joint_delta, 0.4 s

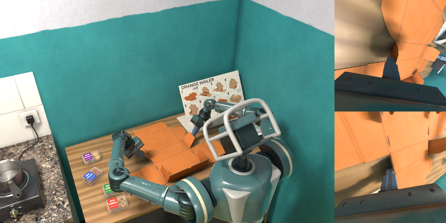R joints 87 38 -91 70 -63 70 28, 575 -151 58, 2 53 -85, 2 85 53, 0. L joints 89 37 -94 65 -59 73 19, 581 172 58, -1 -54 -84, -3 -84 54, 0. Torso joints 289. Base. Camera -595 666 1252, 71 -40 -58, -51 -86 -3

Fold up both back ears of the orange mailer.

R505444495497484479552501 L504455496517484470557501 B500500500
